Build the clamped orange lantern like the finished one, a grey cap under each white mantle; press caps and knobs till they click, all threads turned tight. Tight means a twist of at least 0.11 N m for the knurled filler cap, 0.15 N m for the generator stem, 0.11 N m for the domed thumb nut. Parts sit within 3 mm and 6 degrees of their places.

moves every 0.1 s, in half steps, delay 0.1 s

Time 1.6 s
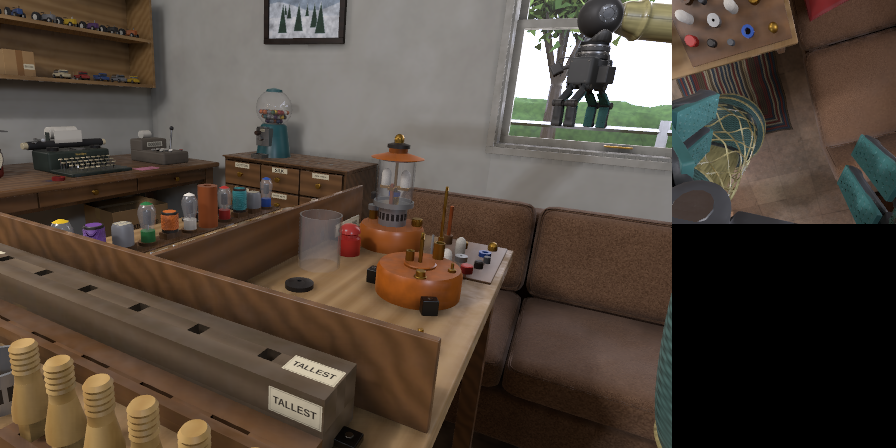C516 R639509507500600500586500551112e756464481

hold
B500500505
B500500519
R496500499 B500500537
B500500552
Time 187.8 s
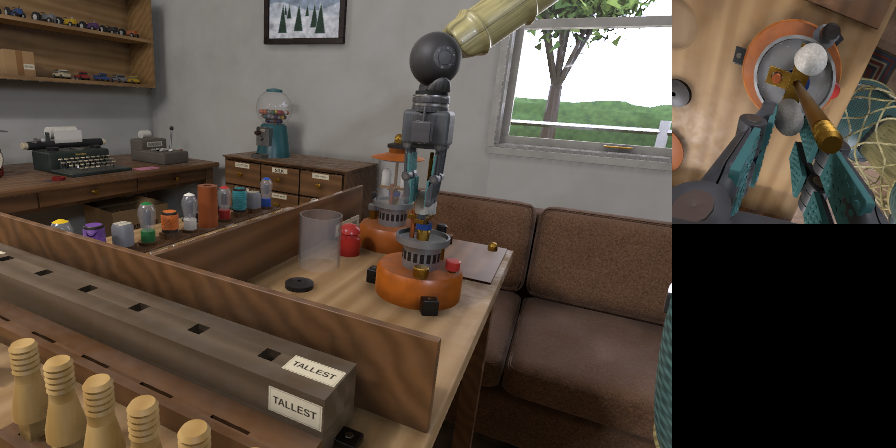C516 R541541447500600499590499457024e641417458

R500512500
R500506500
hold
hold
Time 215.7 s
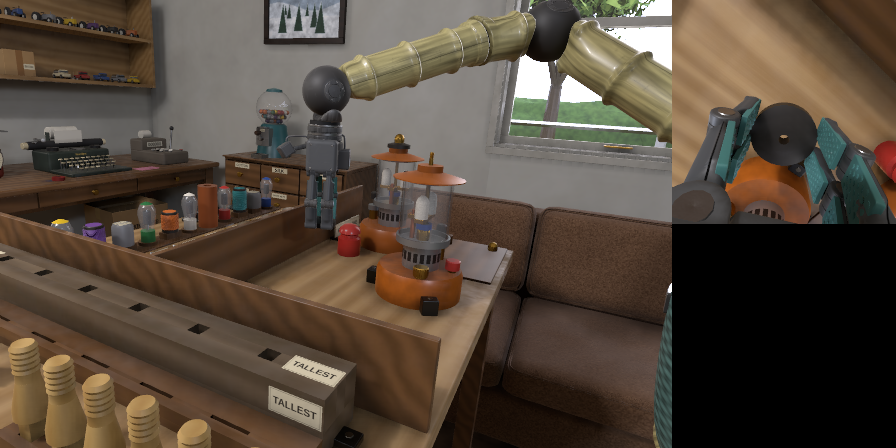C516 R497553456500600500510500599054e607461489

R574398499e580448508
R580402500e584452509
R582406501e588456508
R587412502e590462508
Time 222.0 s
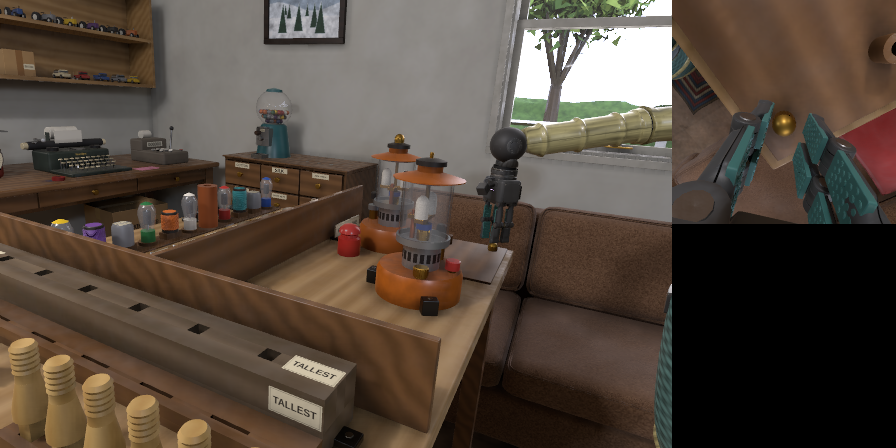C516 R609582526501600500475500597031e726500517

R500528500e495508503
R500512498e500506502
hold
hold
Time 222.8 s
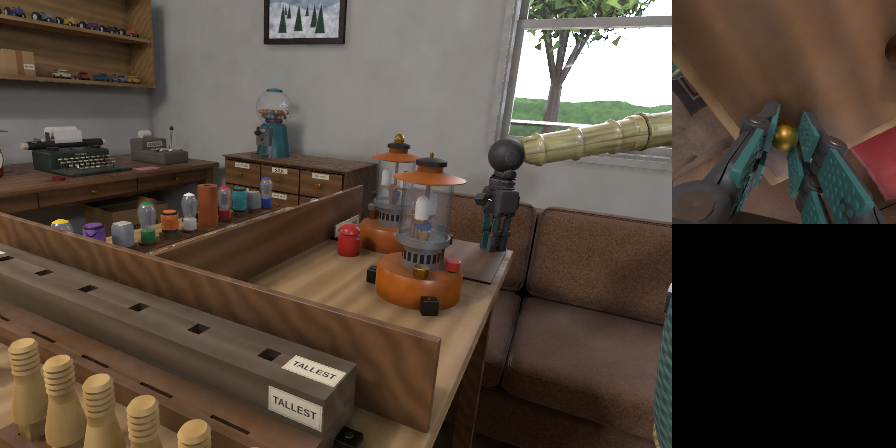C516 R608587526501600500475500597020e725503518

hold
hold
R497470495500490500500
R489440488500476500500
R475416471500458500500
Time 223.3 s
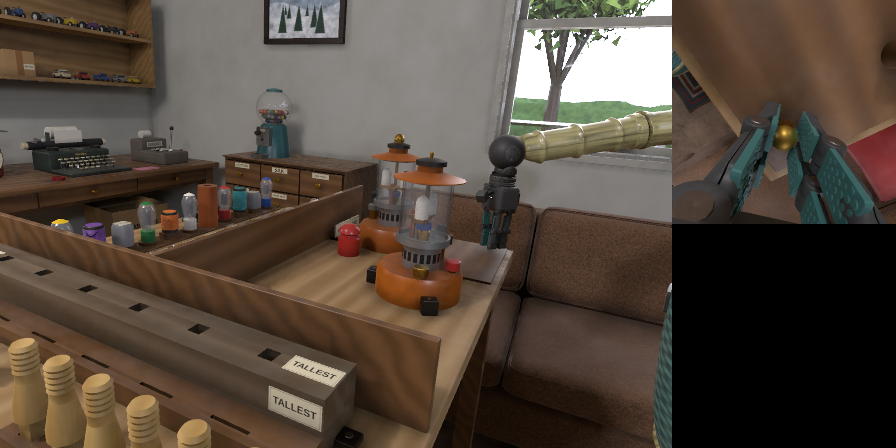C516 R608583525500600500470500595019e725502518

R461406456502440500500
R450404444500424500500e459452501
R444410437500414498500e449450504
R444416437500410498500e446452505
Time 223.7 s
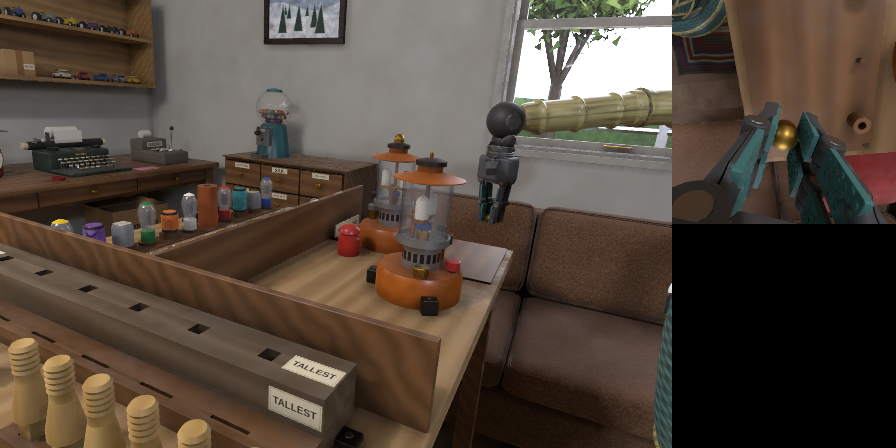C516 R599563516500600501429499570019e720493517

R442420438498408500500e445454503
R444428437498406500500e445458501
R445432439500406500500e442460499
R445434439500406500500e442462499
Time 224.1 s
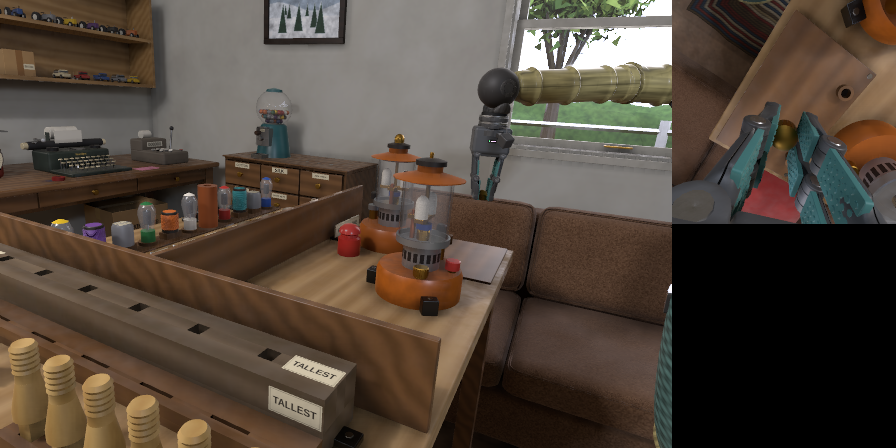C516 R587547502500600501400500508019e708483518

R445434439498406500500e440466500
R444438437498406500500e436468499
R442440436498406500500e432470498
R439440434500406500500e427470497
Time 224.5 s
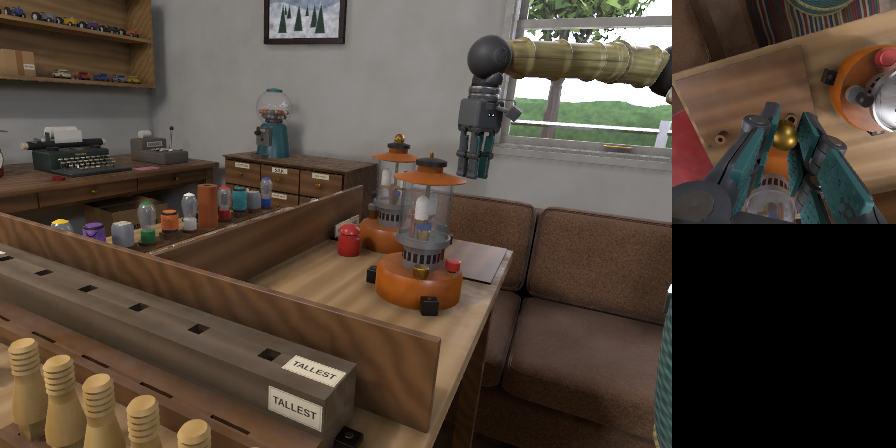C516 R575533489499600501419500442019e694475517

R439438432500406500500e422472494
R436438427500408500500e416472491
R431442424498410500500e411474488
R428448422498416500500e406476485
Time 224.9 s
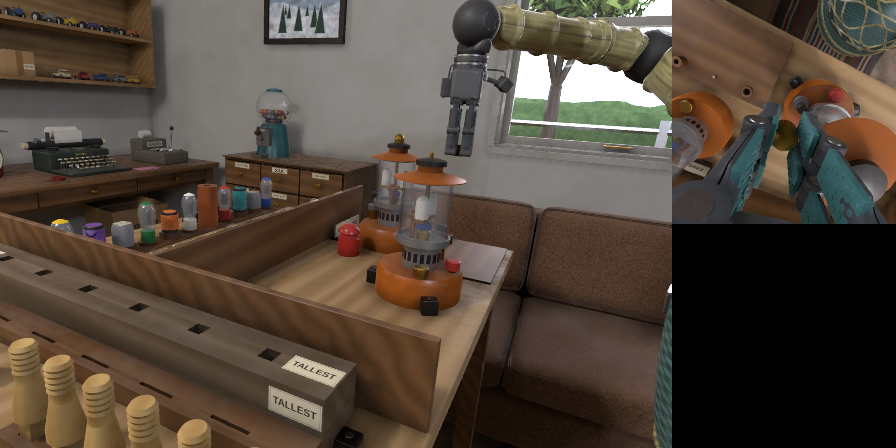C516 R562519474499600500475500403019e677468516

R430458422500426500500e406482483
R442478436500444500500
R456500451498462500500
R475516473499476502500
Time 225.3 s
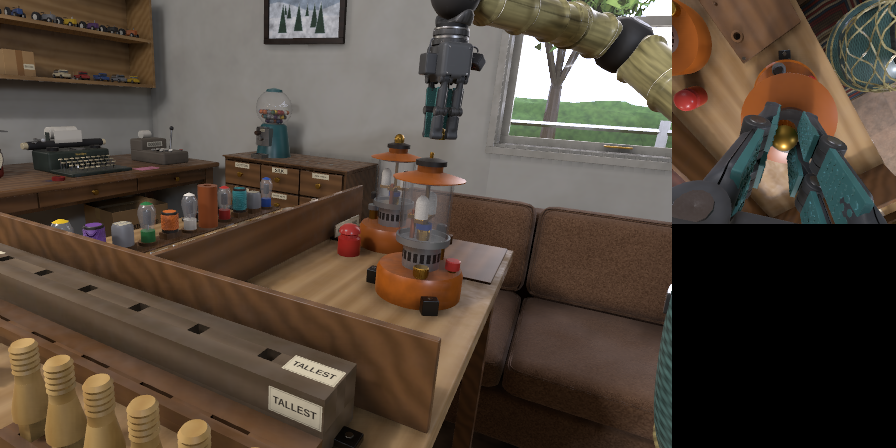C516 R548512459500600500524500403019e657464512

R491522488500486502500
R499516496500494500500
R500506498500498500500
hold
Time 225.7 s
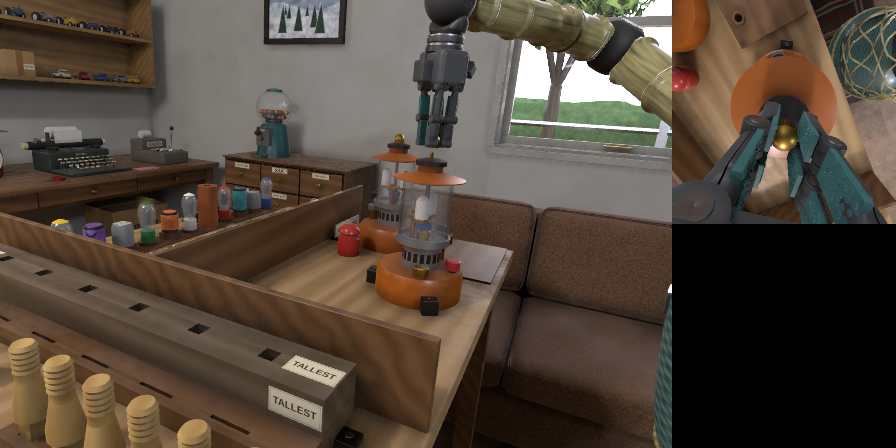C516 R546516456499600499533499406019e653465512

hold
R500504500
R500510500
R500514500
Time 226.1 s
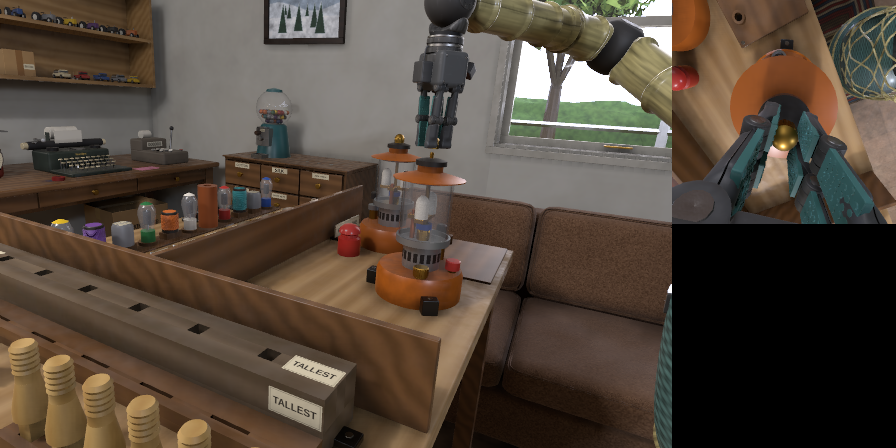C516 R546516456499600499533500406019e653465512

R500514500
R500512500
R500510500500508500500
R500504500500546500500e505490495
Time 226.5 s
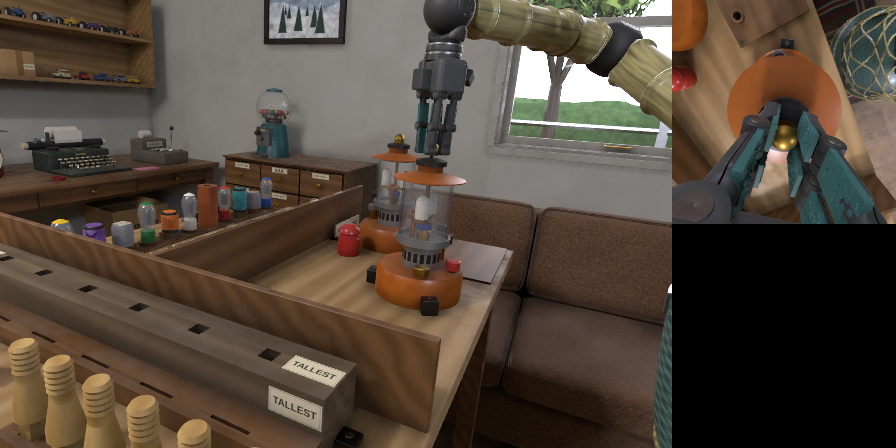C516 R546519456499600499533499406019e652466512

R500502500500586500500
R500502500500606500500e511460479
R500502500500610500500
R500502500500610500500
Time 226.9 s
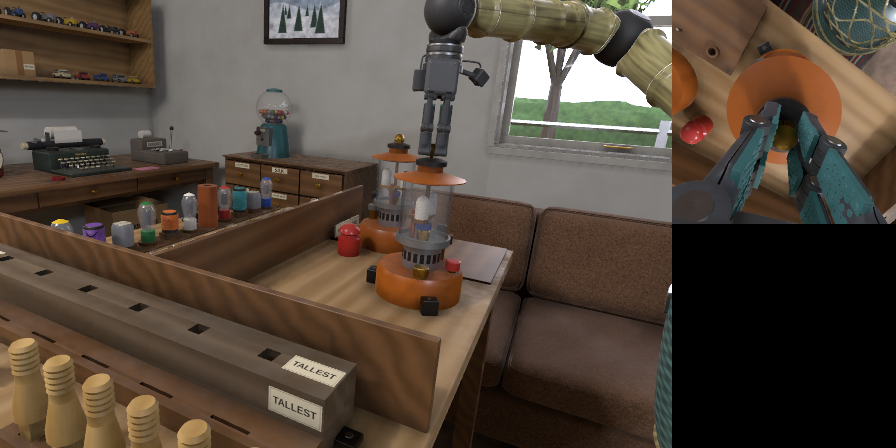C516 R546519456499600500471499404019e654460509

R500502500500610500500e511454469
R500502500500610500500
R500502500500610500500e508452463
R500502500500612500500
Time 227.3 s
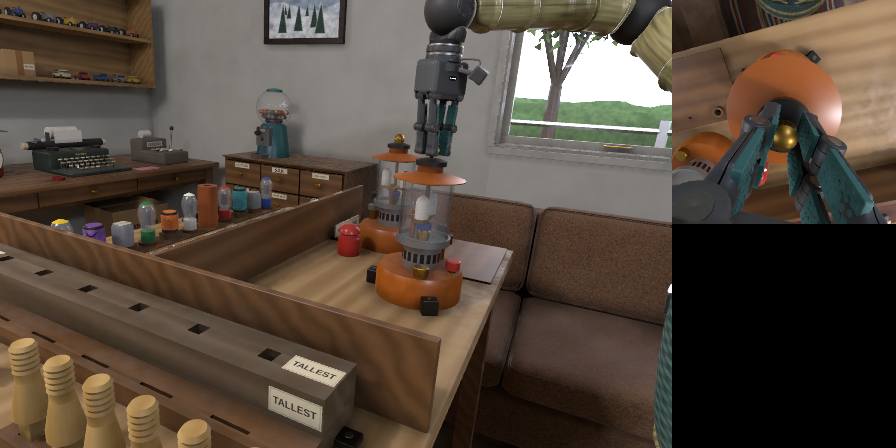C516 R546520456499600500410499456019e656450502

R500502500500614500500e506448454
R500502500500616500500
R500502500500616500500e501444444
R500502500500616498500
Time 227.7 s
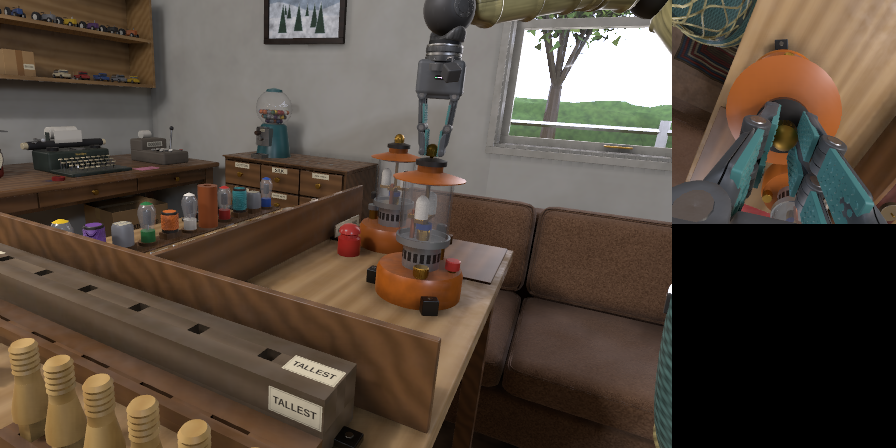C516 R546520456499600500408499539019e658438493

R500502500500614498500e497442435
R500502498501616498500
R500502498501616498500e492444422
R500502498500616498500
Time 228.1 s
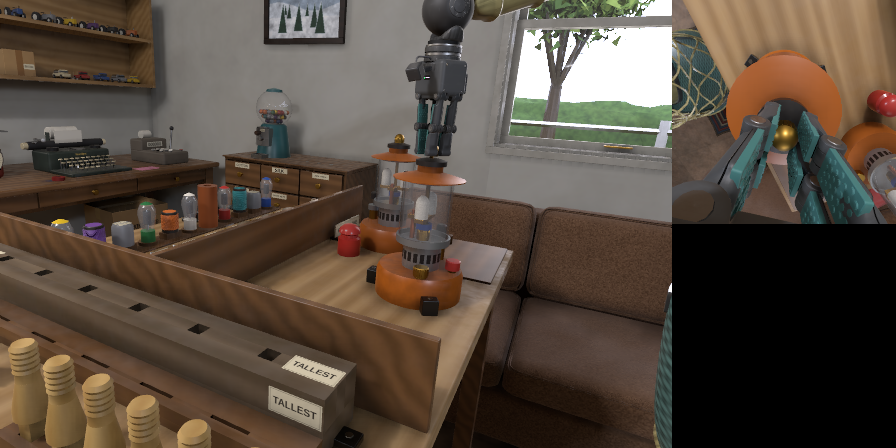C516 R546520456501600500470500595019e658426478

R500502500500616500500
R500502498501616498500e484448405
R500502498501616498500
R500502498500614498500
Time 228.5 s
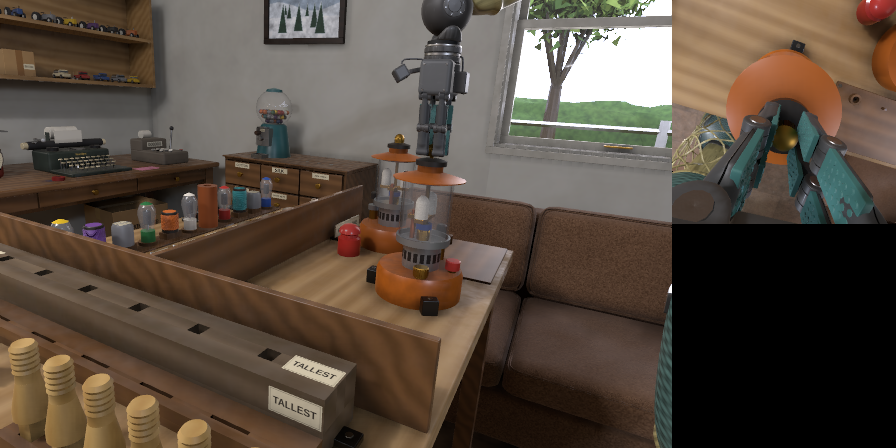C516 R546520456501600499553500585019e656415460

R500500498502614500500e472462391
R500500498501616498500
R500500498500616498500
R500500498500616498500e460480384
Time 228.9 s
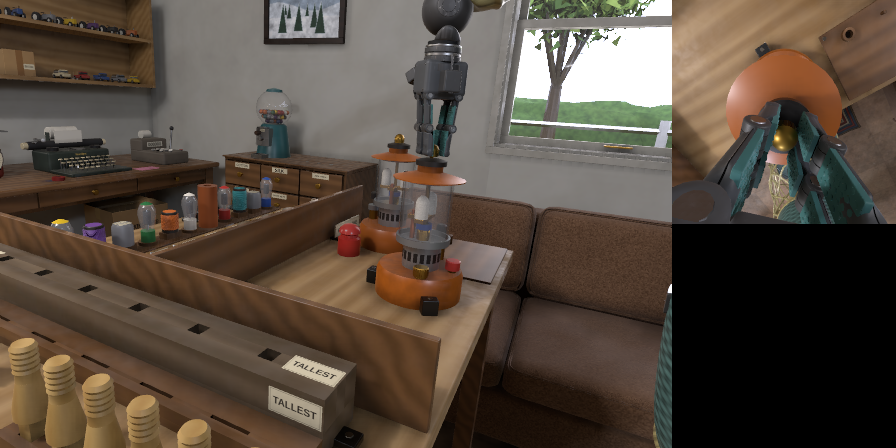C516 R546520456500600498599500514019e651407437

R500500498501614498500
R500500500501610498500e460496399
R500500500501606498500e477500446
R500500500500602498500e494500485
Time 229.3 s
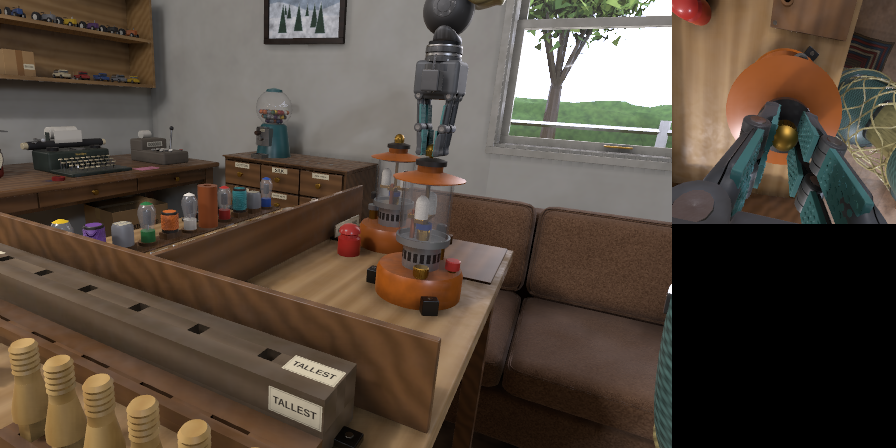C516 R546520456500600498576499435019e642404414

R500498500500600500500e502498501
R500498500500600500500e504498507
R500498500500600500500e504498509
R500498500500598500500e503500505
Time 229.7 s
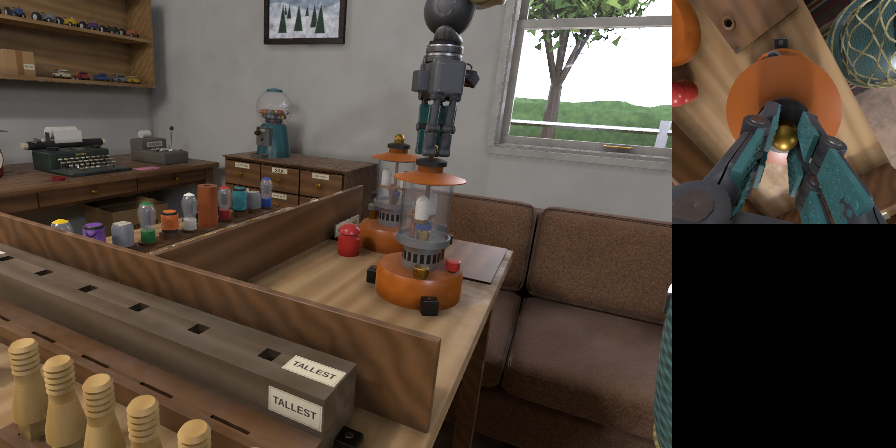C516 R546520456499600499511499401019e642403412

R500498500500570500500e503500505
R500498500500530500500
hold
hold
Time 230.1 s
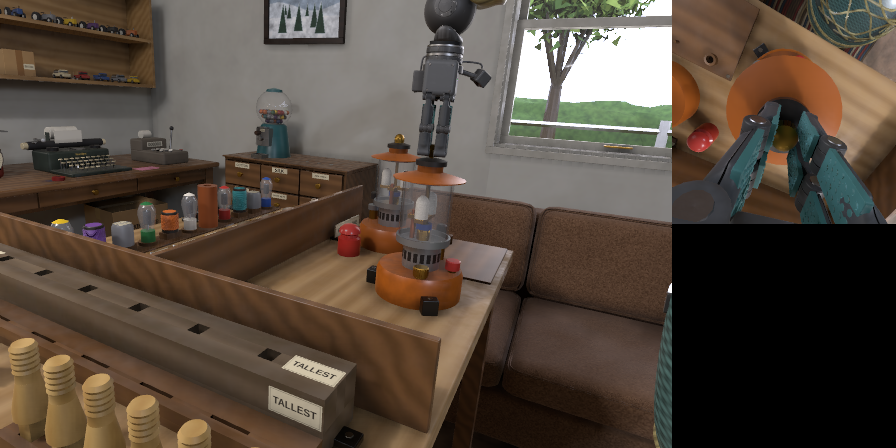C516 R546520456499600500471499404019e642403413

R500498500500500500512
hold
hold
hold
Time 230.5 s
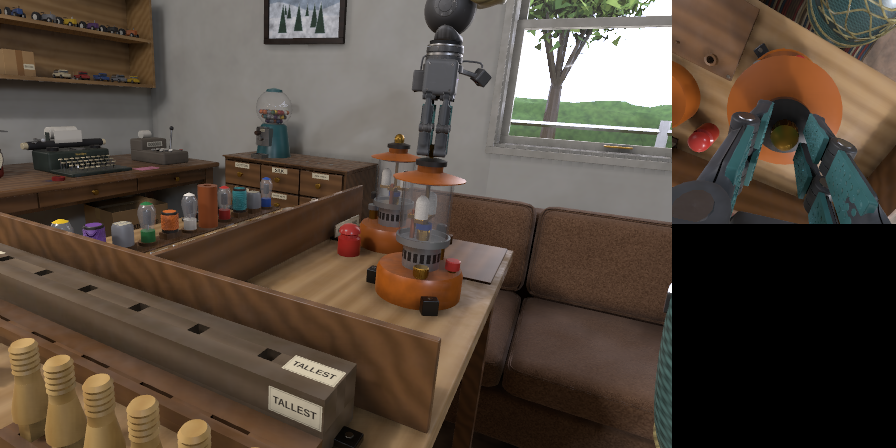C516 R546520456499600500471499404032e642403413

R500500498500486500500
R500500498500442500500e525504564
R500500500500400500500
R501500504498384500500e543516621
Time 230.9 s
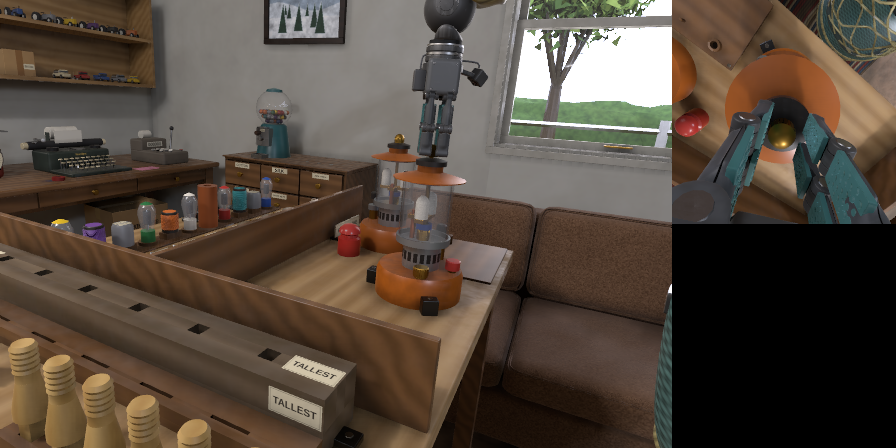C516 R546520456499600499499499400032e645403418

R500500502500384500500e539524624
R500500498500384500500
R500500498500384500500e529538616
R500500500500384500500
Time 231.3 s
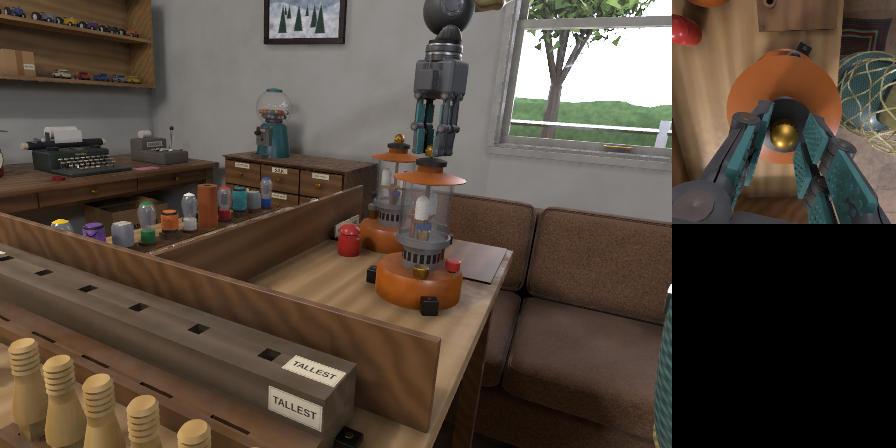C516 R546520456500600499577499436032e653408444

R500500500500384500500e519548608
R500500498500382500500
R500500500500382500500e508556595
R500500500500384498500
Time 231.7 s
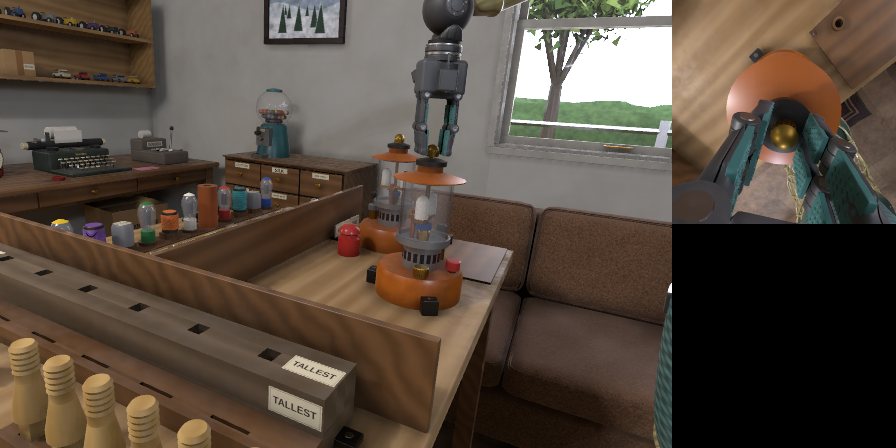C516 R546519456500600499598500518032e657418467

R500500498500384498500e501560582
R498502499500384500500
R500502500498384500500e498560570
R500500498500384500500
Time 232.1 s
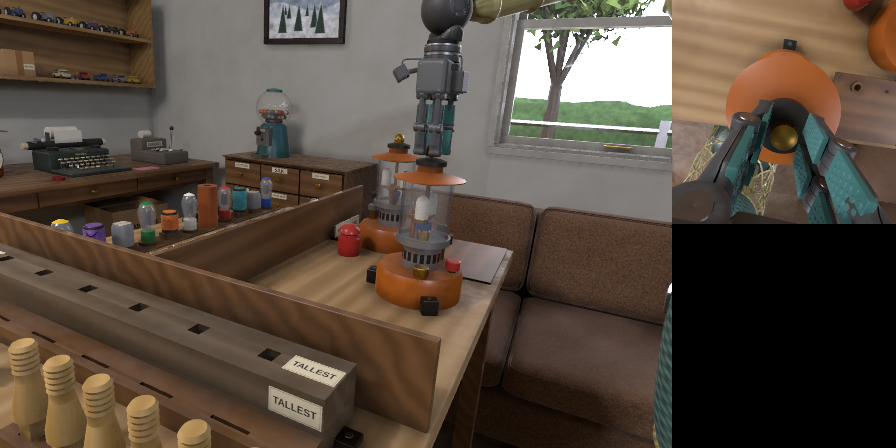C516 R546520456501600500549500587032e658430484

R500500498500384500500e493558557
R500500498500386500500
R500502500500388500500e493556547
R500500500500388500500
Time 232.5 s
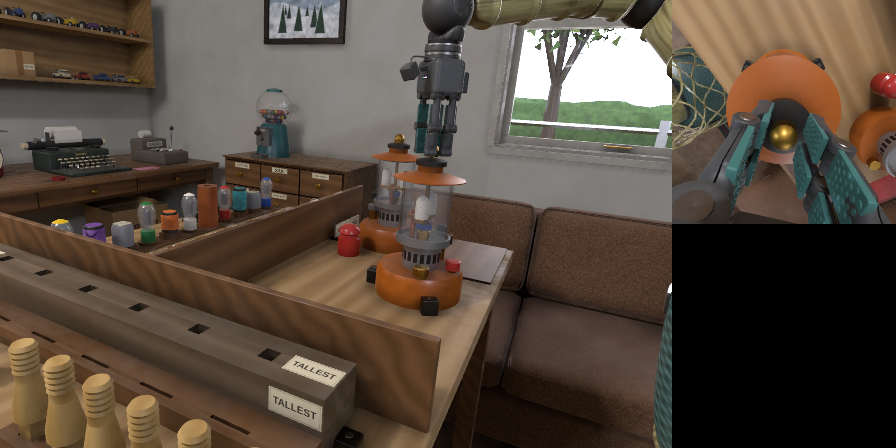C516 R546519456500600501466500594032e657443496

R500500498500388500500e491552539
R500500498500388500500
R500502500500388500500e490550535
R500500500500390500500
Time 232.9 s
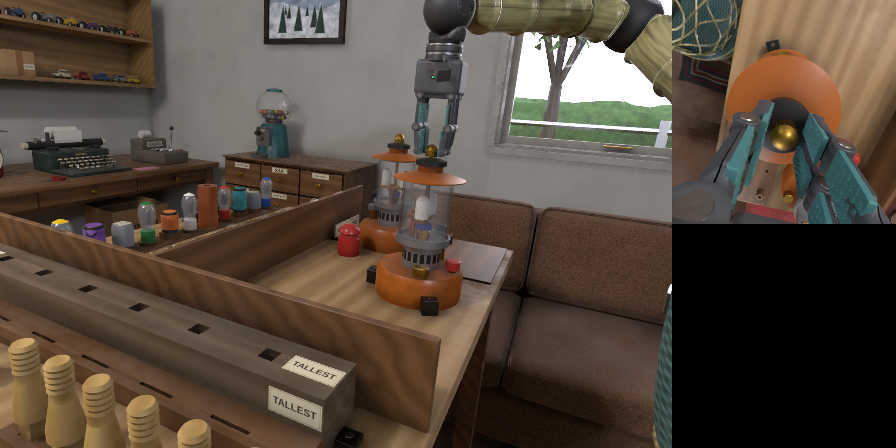C516 R546519456499600501407499538032e655453505

R500500498500390500500e488550529
R501500498500390500500
R500502500500392500500e488546526
R500500500500394500500
